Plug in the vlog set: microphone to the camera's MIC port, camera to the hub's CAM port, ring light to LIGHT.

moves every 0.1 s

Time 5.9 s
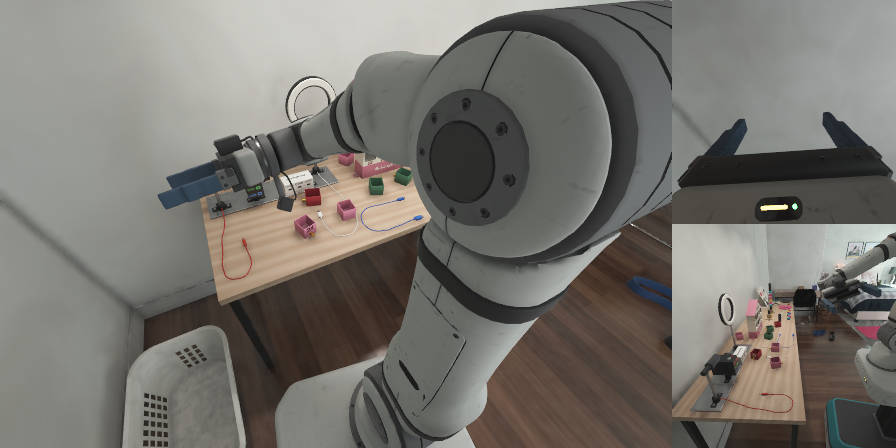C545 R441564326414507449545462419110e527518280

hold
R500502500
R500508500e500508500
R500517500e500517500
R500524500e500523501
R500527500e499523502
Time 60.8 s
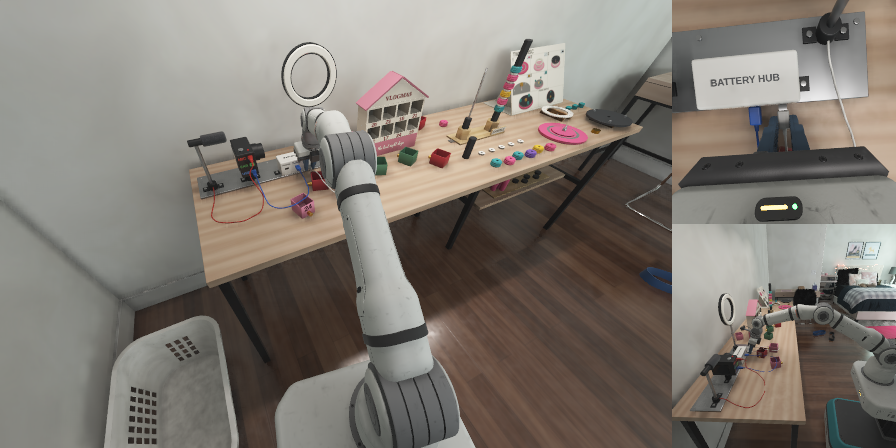C545 R477648465485594530590500544016e508570359

R502500497
R502498497
hold
hold
hold
hold
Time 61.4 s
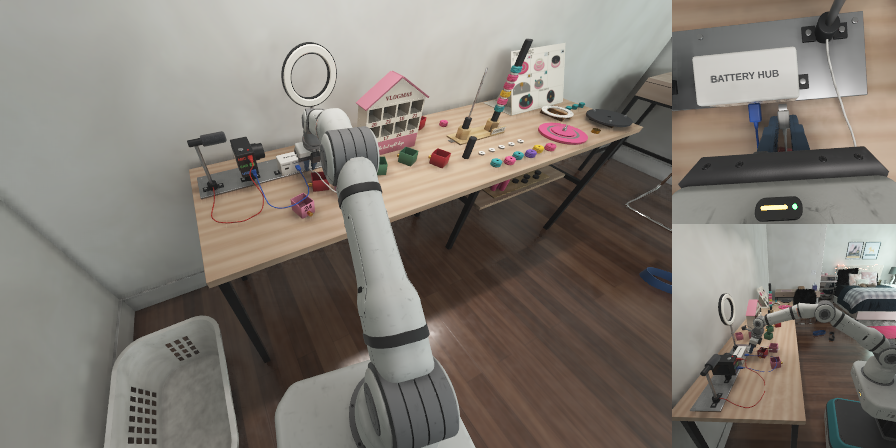C545 R477648464485594531590500544016e508568358

R500499500
R499498500
R499497501
hold
R499499502
R499500502
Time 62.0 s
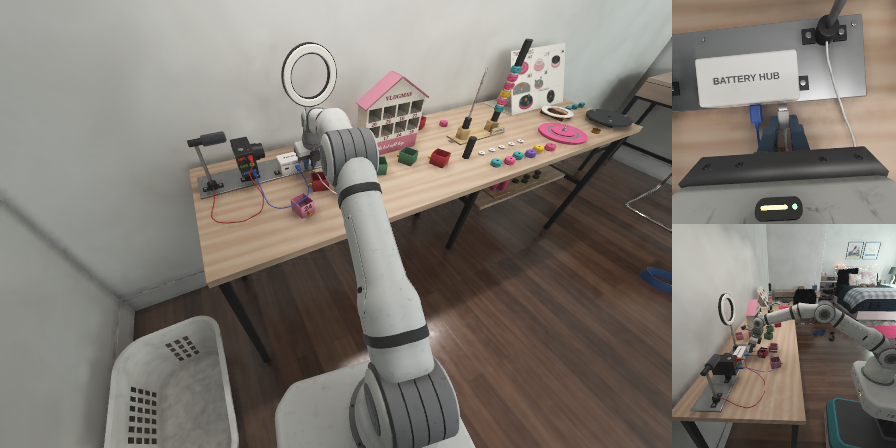C545 R477647464485594531590500544016e508568358

R498500503
R499500503
R498500504
R498500505
R497500505
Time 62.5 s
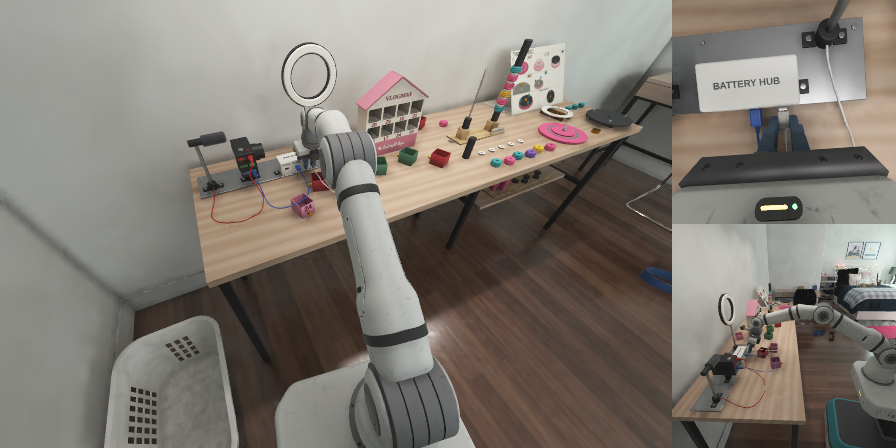C545 R476647466485594531590500544016e507571360

R497500506
R496500506
R496500507
R496500507
R496500508
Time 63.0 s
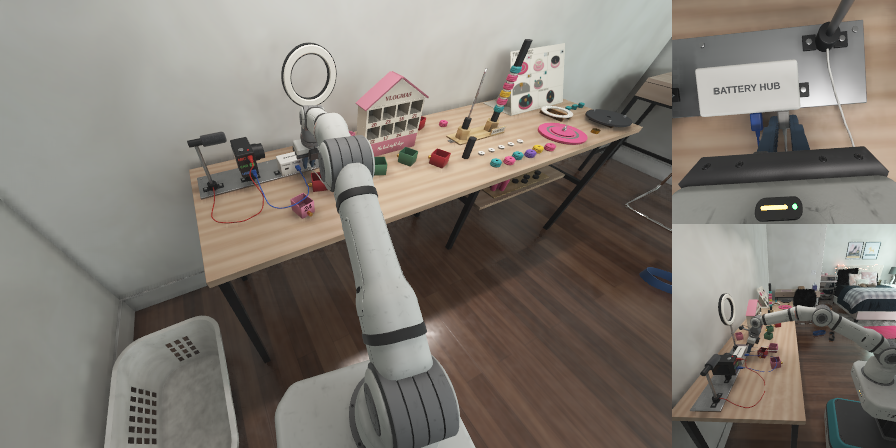C545 R475647467485594530590500544016e507574361

R495500510
R499501501500500500500
R499501501502500501500
hold
hold
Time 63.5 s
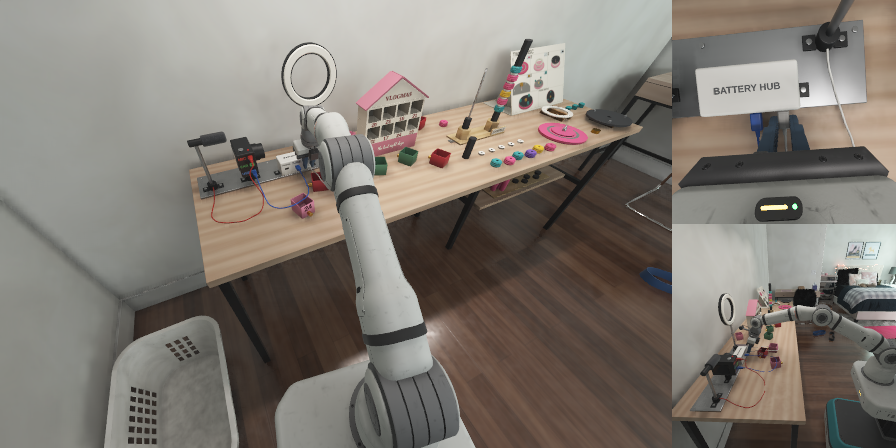C545 R476647467485594531590500544016e507573361

R499500501500500500500
hold
R499500501501500500500
R500500500
R500500499
hold
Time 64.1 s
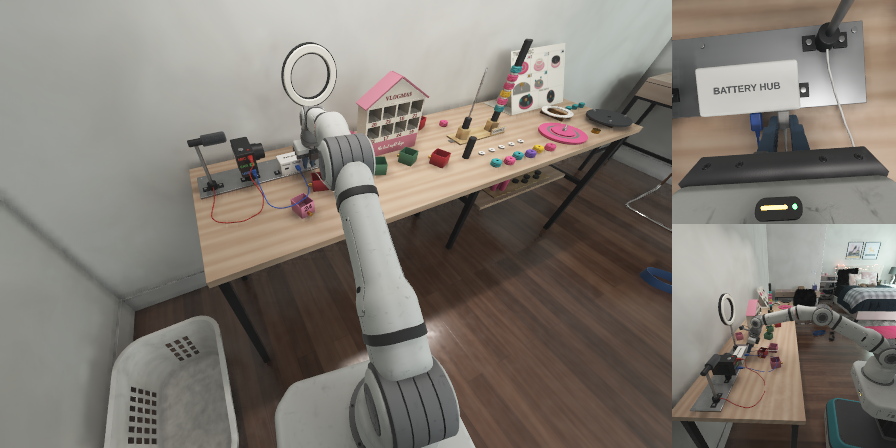C545 R476647467485594531590500544016e507572360

R500500498
hold
hold
R500499500500500500500
hold
hold
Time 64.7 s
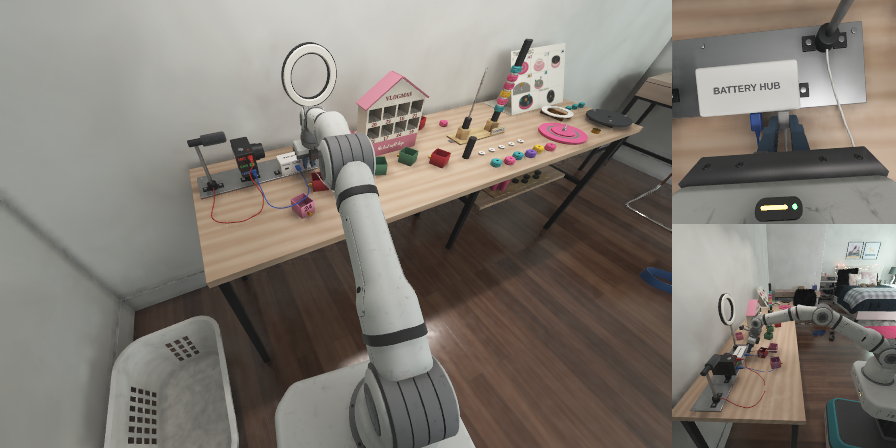C545 R476647467485594532590500544016e507572360

hold
R500499499500500500513
hold
hold
hold
hold
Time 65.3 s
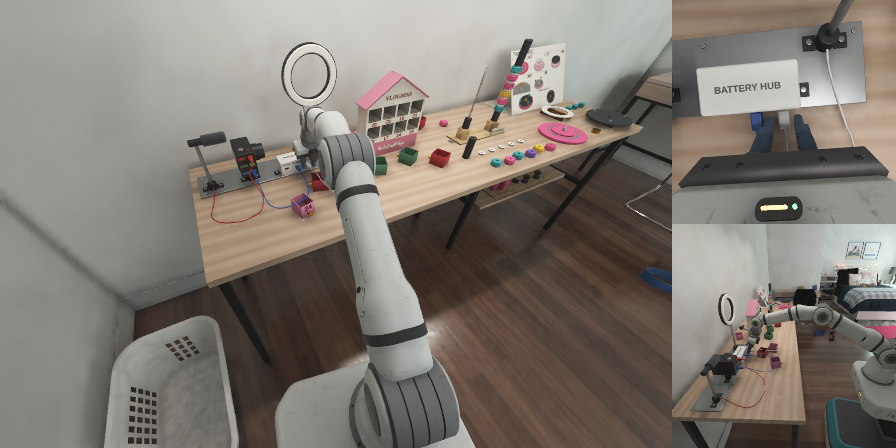C545 R476647467485594532590500544029e507571360

R501495498
R503488495
R505476490
R507468485500500500511
R510460479
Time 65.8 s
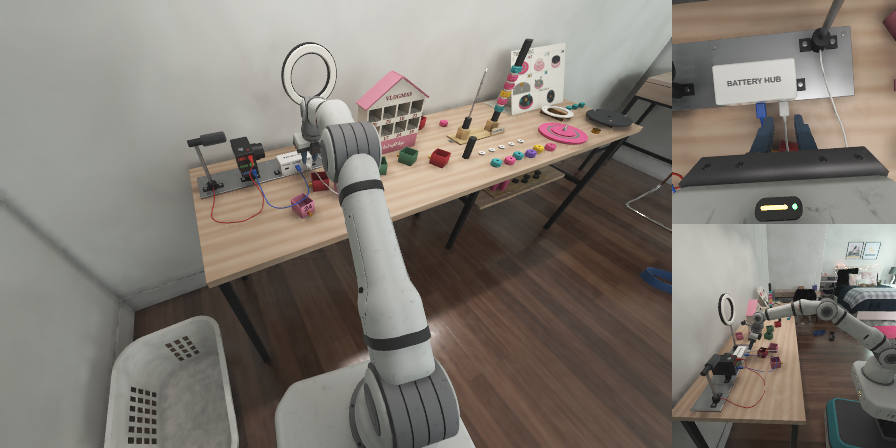C545 R478637462485594532590500544029e509564356

R512458474500500500521
R513460472
R513466473500500500522
R511475478
R508482484
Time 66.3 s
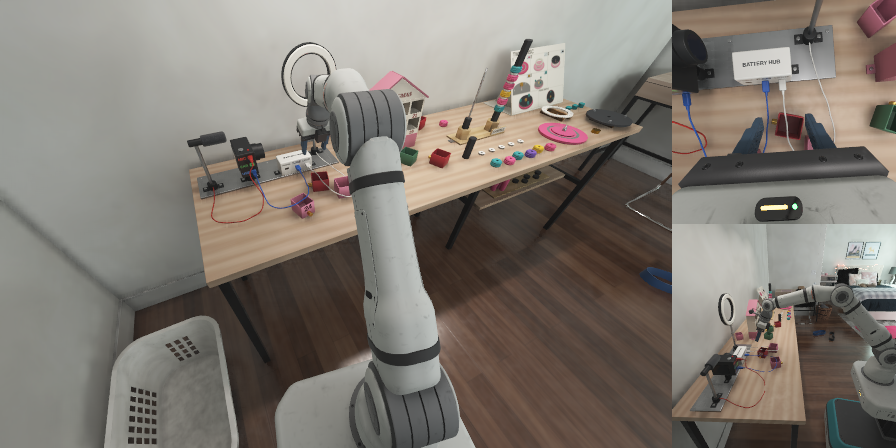C545 R484620450485593532590500544060e513547343

R504490490499500500500
hold
hold
hold
hold
